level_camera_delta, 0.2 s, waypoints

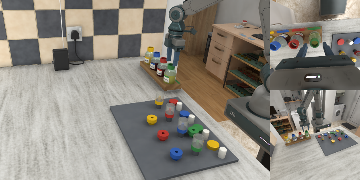R 203 456 1159, -1 100 0, 35 1 -94, 55. Camera 603, 3 47 88, 100 -6 0

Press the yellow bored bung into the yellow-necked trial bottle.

R460490390500500500500
